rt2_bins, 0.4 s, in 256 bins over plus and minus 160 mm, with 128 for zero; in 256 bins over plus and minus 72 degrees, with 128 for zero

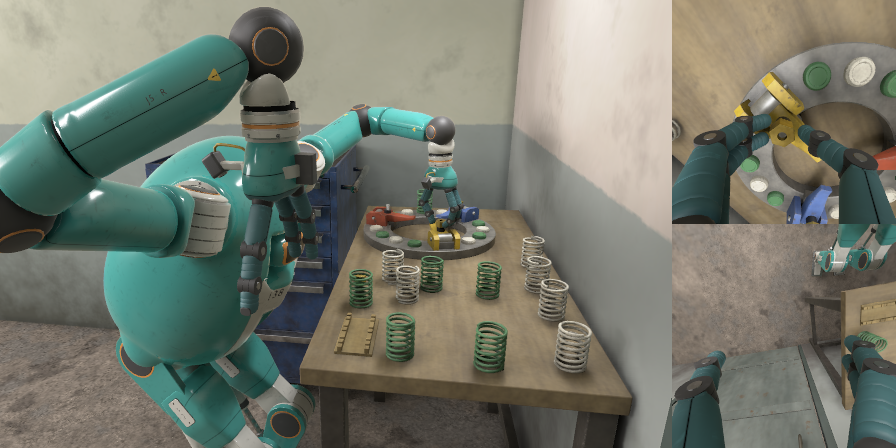R 328 -418 1069, 0 0 -100, 0 100 0, 126, tips 0 -75 146, 12 74 147, -12 74 147. L 428 374 890, 4 1 -100, -90 42 -3, 30, tips 0 24 145, 12 -22 146, -12 -24 147. Base. Camera 544 -878 1287, -29 90 -31, 95 30 -2

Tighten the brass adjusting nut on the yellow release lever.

0 128 128 128 128 128 128 0 128 128 128 128 128 128 128 128 128 129 129 127 127 129 142 190 128 128 128 128 128 128 128 128 128 128 128 128
